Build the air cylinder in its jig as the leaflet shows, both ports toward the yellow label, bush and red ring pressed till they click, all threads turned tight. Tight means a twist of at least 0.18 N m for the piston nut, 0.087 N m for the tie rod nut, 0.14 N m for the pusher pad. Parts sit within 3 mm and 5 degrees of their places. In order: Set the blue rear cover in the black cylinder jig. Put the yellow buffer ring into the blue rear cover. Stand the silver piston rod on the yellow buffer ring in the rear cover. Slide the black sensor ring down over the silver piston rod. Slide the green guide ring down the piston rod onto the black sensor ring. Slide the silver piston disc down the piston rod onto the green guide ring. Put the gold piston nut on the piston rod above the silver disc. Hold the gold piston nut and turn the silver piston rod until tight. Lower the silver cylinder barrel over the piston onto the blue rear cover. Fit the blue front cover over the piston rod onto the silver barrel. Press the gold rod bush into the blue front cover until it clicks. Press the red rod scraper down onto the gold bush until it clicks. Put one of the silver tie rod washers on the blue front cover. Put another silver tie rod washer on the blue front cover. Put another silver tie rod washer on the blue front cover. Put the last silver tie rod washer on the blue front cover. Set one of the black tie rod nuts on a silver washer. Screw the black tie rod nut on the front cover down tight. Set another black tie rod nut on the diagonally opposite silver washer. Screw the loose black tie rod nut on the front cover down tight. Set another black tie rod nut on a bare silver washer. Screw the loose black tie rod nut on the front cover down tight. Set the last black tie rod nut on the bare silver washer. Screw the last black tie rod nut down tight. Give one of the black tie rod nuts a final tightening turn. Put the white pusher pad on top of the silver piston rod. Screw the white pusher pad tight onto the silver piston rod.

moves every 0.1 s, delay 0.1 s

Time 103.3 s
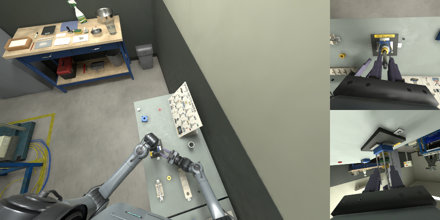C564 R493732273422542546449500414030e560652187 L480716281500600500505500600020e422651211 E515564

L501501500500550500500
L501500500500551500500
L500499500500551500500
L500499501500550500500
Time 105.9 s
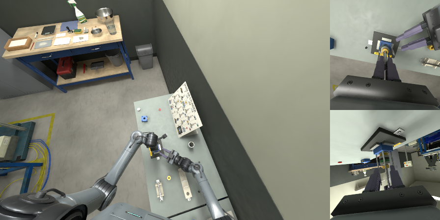C564 R492732273422542546449500414030e560652188 L480716281500600500529500404011e429652221 E515564

R481500512
R479500512
R479500511
R483501510
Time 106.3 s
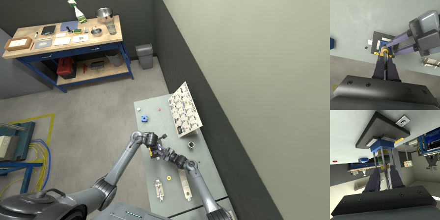C564 R484732278422542546450500414030e555652193 L480716281500600500529500404011e429652221 E515564

R487501508
R493500504
hold
hold
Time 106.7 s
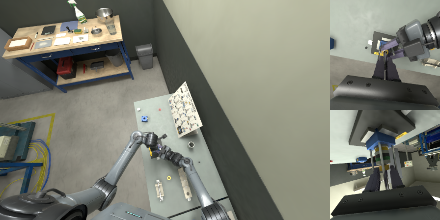C564 R478732282422542546450500414030e551652198 L480716281500600500529500404011e429652221 E515564

R500499500500500500486
hold
R500500500
hold
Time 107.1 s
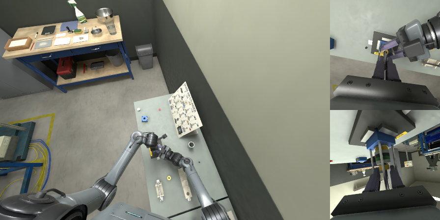C564 R478732282422542546450500414030e551652198 L480716281500600500529500404011e429652221 E515564

hold
hold
L500500500500497500500
R500501500500500499490 L500500500500478500500
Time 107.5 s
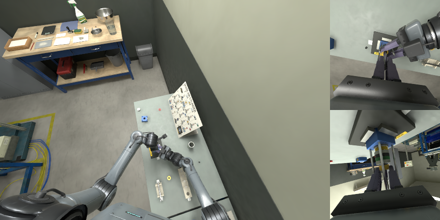C564 R478732282422542546450500414024e551652198 L480716281500600500530500405011e429652221 E515564

L500500499500458500500
R500501500500500500500 L500500499500449500500
R500500500 L500500499499447500500
L500500500499447500500
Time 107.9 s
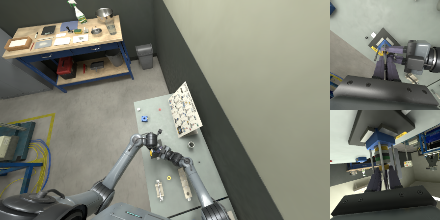C564 R478732282421542546450500413024e551652198 L480716281500600500580500440011e427652217 E515564

L500500499500447500500
R499500501500500500500 L500500500500447500500
L500500500500447500500
R500500500 L501500500500447500500
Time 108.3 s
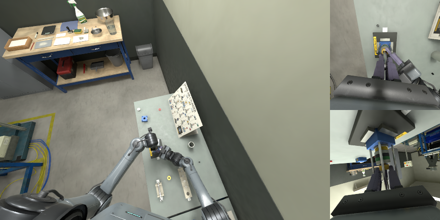C564 R478732282421542545450500413024e551652198 L480716281500600500599500516011e425651214 E515564

L500500499500447499500
L500500499500447499500
L501500500500447500500
L501500500500447500500
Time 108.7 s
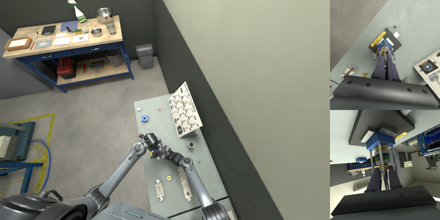C564 R478732282422542546450500413024e551652198 L479716281500600500557500582011e423651211 E515564

L501500500500448500500
L500500500500448500500
L500500500500448500500
L500500501501448500500
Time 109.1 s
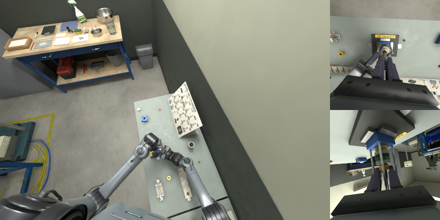C564 R478732282422542545450500413024e551652198 L480716281499600500480500598011e422651212 E515564

L500500501501448500500
L500500501500447500500
L501500501500448500500
L501500501501448500500
